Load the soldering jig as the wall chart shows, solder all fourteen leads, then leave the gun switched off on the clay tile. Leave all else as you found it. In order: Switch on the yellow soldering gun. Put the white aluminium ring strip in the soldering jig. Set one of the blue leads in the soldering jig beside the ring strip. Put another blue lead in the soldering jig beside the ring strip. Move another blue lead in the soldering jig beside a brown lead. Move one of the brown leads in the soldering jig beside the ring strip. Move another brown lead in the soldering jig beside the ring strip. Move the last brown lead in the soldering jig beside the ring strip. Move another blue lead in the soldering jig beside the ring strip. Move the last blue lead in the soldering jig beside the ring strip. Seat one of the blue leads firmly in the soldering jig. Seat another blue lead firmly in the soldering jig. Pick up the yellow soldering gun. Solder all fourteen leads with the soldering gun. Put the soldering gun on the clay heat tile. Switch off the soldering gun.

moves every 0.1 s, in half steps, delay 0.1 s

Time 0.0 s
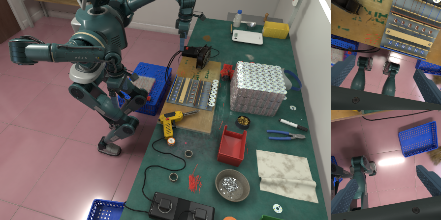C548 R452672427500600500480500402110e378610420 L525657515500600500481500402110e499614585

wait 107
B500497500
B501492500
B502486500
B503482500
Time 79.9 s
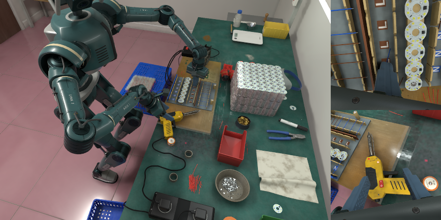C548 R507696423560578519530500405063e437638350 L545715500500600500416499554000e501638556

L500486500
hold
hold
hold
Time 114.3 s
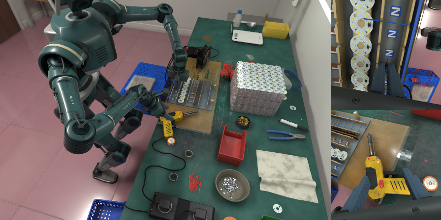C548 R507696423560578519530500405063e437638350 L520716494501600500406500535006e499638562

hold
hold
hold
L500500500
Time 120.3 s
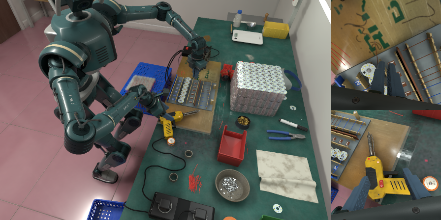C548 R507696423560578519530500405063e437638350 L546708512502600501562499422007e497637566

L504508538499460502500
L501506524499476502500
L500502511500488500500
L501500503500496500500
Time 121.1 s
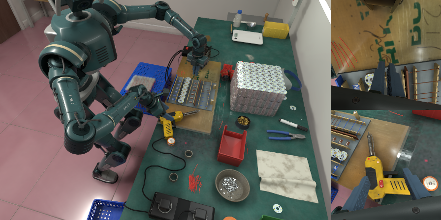C548 R507696423560578519530500405063e437638350 L547710519501600501581500441007e495638571

hold
L502506501
L502512501502502501500
L502520501
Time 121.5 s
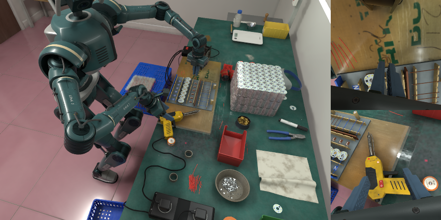C548 R507696423560578519530500405063e437638350 L547710519501600501581500441007e495638570

L500526500
L500526500
L500520500
L500514500
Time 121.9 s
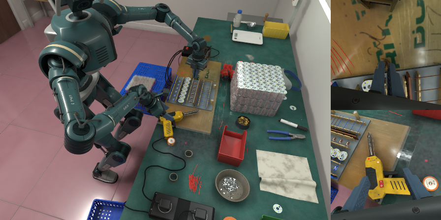C548 R507696423560578519530500405063e437638350 L547715519500600501580501440007e495640569

L500510500
L500506500
L500502500498500499497
hold
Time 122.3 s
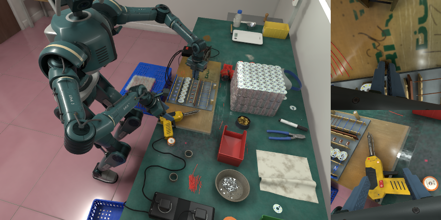C548 R507696423560578519530500405063e437638350 L547717519500600501580500440007e495641569

L500500500500500500500
hold
hold
L500496500
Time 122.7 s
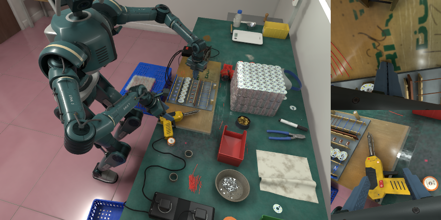C548 R507696423560578519530500405063e437638350 L547717519500600501580500440000e495642569

L500490500
L500484500e502486501
L500478500
L500472500
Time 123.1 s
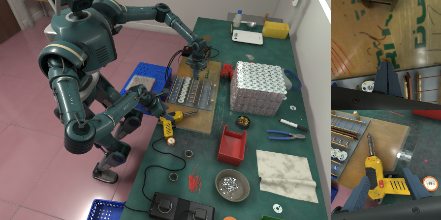C548 R507696423560578519530500405063e437638350 L547715519500600501580500440000e495640569

L500470500
L503472497500506500500
L509482493500514500500
L519490484500530500500
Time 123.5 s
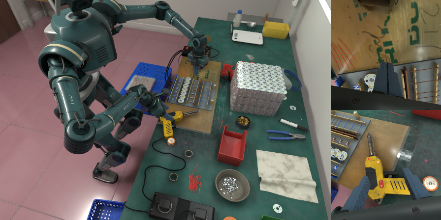C548 R507696423560578519530500405063e437638350 L547709519501600501578500438000e495637570

L529496477500544500500
L535498471500554500500
L538500470500560500500
L538500470500562500500
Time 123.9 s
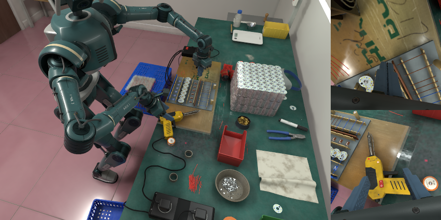C548 R507696423560578519530500405063e437638350 L553708515500600501558500419000e498638564

L538500470500562500500e520496445
L539500468501562498500
L539500468501562498500
L535502471501558498500
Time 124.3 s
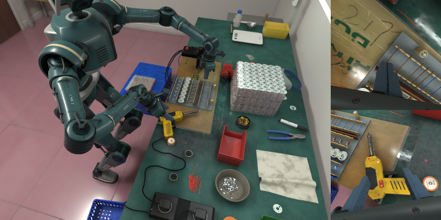C548 R507696423560578519530500405063e437638350 L561708507500600500511500401000e502638552

L532504474501552498500
L525504482501538498500
L515504489500524500500
L508502497500512500500
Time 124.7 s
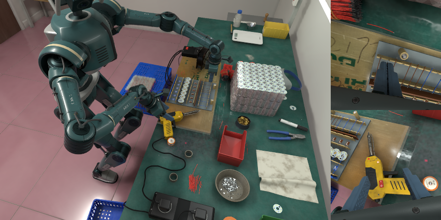C548 R507696423560578519530500405063e437638350 L567709503500600500481500402000e504640541

hold
hold
hold
hold
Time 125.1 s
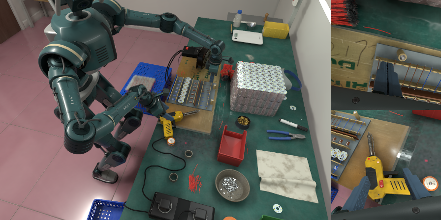C548 R507696423560578519530500405063e437638350 L568709502500600500475500403000e504640539

hold
L499510497
L497518497
L497520497
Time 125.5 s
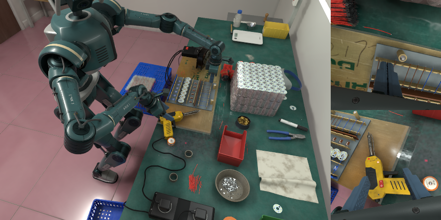C548 R507696423560578519530500405063e437638350 L568710502500600500476500403000e504640539

L500512500
hold
L500502500500500500508
hold
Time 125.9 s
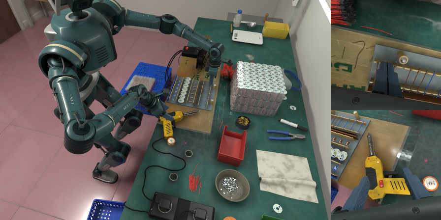C548 R507696423560578519530500405063e437638350 L567713502500600500476500403000e504642538

hold
hold
L500498500
L500494500
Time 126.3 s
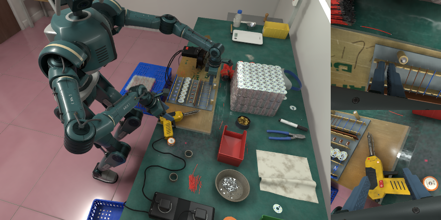C548 R507696423560578519530500405063e437638350 L567713502500600500475500403007e504642538

L498488499
L493482501
L488480504
L490492504
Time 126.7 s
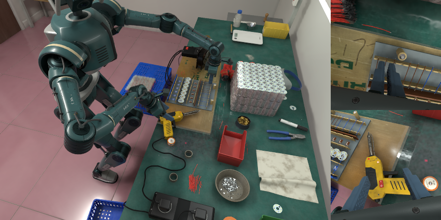C548 R507696423560578519530500405063e437638350 L567710502501600500475500403007e504641540

L493504501
L496508500
hold
hold
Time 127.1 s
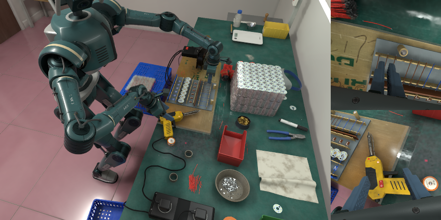C548 R507696423560578519530500405063e437638350 L565710502500600500475500403007e503641543

hold
hold
hold
L497514501
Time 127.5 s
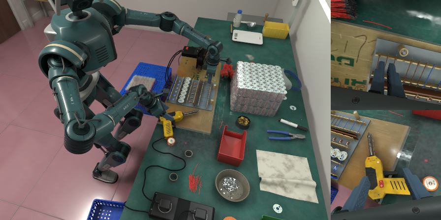C548 R507696423560578519530500405063e437638350 L565710502500600500476500403007e503641543

L496524500
L497522501
L500512500
L500506500
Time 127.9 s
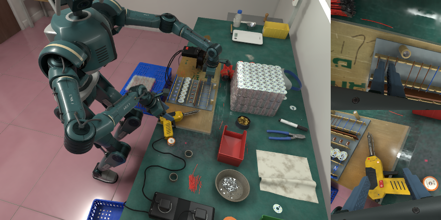C548 R507696423560578519530500405063e437638350 L565713503500600500476500403007e503642542

hold
hold
L500500500500500500497
hold
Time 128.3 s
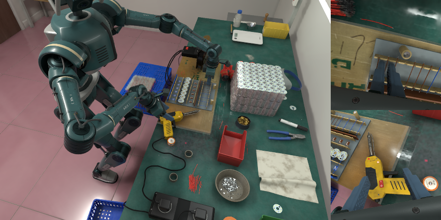C548 R507696423560578519530500405063e437638350 L565714503500600500476500403007e503643542

hold
hold
L500492500
L500480500
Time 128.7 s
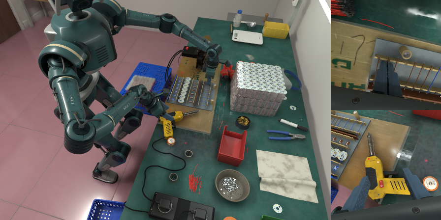C548 R507696423560578519530500405063e437638350 L565714503500600500475500403001e503643542

L487472506e500478526
L461474517499500497500e489472569
L437482528498500495500
L425494532497500492500
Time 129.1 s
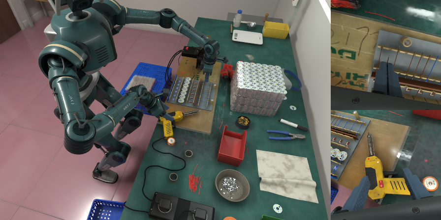C548 R507696423560578519530500405063e437638350 L561709504502600500475501403001e503639549

L433504527499500493500
L451512519500500496500
L472512510498500499500
hold
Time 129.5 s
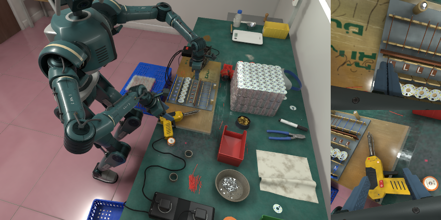C548 R507696423560578519530500405063e437638350 L548710510508600499475501403001e497638566

hold
hold
hold
hold
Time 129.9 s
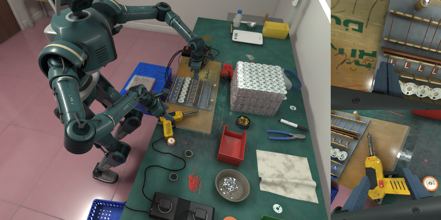C548 R507696423560578519530500405063e437638350 L547710510507600498475500403001e496638567

hold
L502510501
L502520501
L504518500
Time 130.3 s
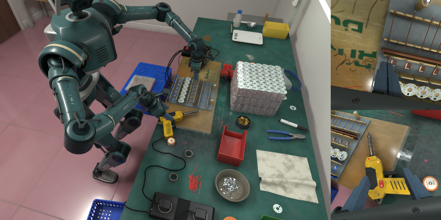C548 R507696423560578519530500405063e437638350 L547711510507600498475500403001e496638567

L507508499501500498500
L505502498
L503502499
hold
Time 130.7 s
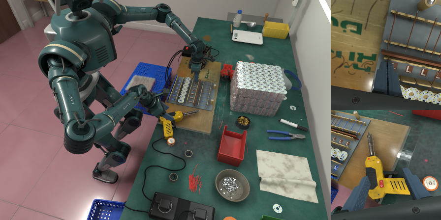C548 R507696423560578519530500405063e437638350 L548713510507600499475501403001e497639566

L503502499500500500507
hold
hold
hold
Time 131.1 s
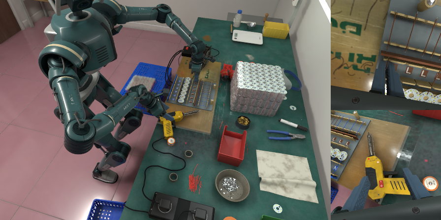C548 R507696423560578519530500405063e437638350 L548714510507600499475501403005e497640565

L500496500
L500488500
L505478498
L528474494501500503500
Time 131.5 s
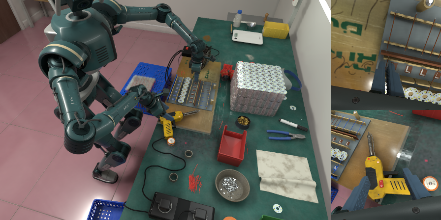C548 R507696423560578519530500405063e437638350 L548712510507600499475501403005e497639566

L556478490501500507500
L572490486501500509500e528498425
L575500485503500508500e526504409
L558506489502500505500e520508419
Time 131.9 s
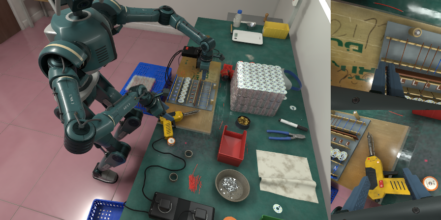C548 R507696423560578519530500405063e437638350 L560709508502600499475500403005e501638556

L535510493501500503500
L516508498
hold
L502500501
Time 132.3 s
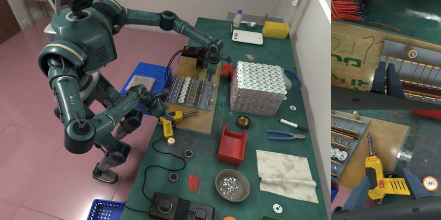C548 R507696423560578519530500405063e437638350 L566710506500600500475500403005e503640544

hold
hold
hold
hold
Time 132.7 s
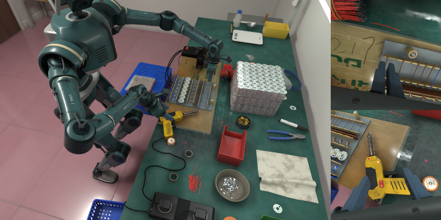C548 R507696423560578519530500405063e437638350 L566710506500600500475500403005e503640544

L493506501
L488512502
L493516501
L497516501
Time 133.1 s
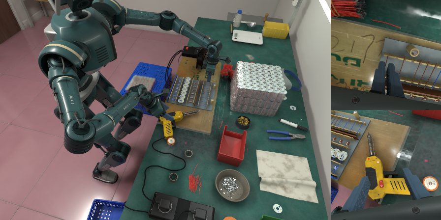C548 R507696423560578519530500405063e437638350 L565712507500600500475500403005e503640545

L500514500
L500510500
hold
hold
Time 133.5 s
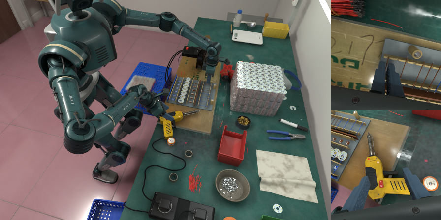C548 R507696423560578519530500405063e437638350 L565714507500600500475500403005e503642545

L500500500500500500497
hold
hold
hold
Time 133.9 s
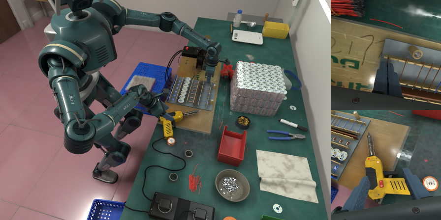C548 R507696423560578519530500405063e437638350 L565714507500600500475500403000e503642545

L500498500
L500488500
L494476498
L470472494499500497500
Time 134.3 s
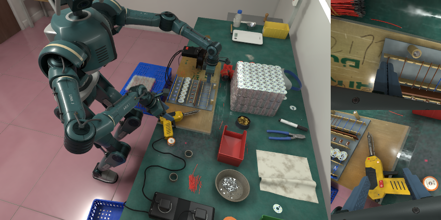C548 R507696423560578519530500405063e437638350 L565713507500600500475500403000e503641545

L442476488498500495500
L422488484499500493500e482480571
L416500483499500493500
L434508486498500495500
